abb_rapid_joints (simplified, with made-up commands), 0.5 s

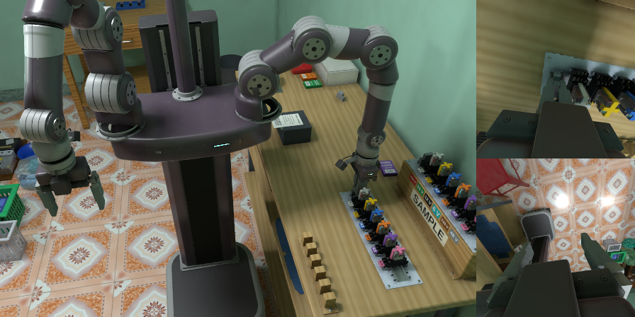R joints 20 -5 30 122 0 34 -20, 305 -278 324, 0 0 -100, 0 -100 0, 94. L joints 80 54 32 93 13 1 -3, 116 512 41, 0 -1 -100, 100 0 0, 11. Torso joints 842. Base. Camera 985 2 985, -75 10 -65, 16 99 -3
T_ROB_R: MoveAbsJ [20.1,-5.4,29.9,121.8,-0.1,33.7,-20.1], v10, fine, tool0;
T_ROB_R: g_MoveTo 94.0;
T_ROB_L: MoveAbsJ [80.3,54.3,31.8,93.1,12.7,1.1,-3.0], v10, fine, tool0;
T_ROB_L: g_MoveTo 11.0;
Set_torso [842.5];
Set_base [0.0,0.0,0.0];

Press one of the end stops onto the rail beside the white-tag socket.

T_ROB_R: MoveAbsJ [20.1,-5.4,29.9,121.8,-0.1,33.7,-20.0], v10, fine, tool0;
T_ROB_L: MoveAbsJ [80.3,54.9,32.7,91.5,13.0,1.0,-3.2], v20, fine, tool0;
T_ROB_L: g_MoveTo 0.0;
Set_base [0.2,0.0,0.0];
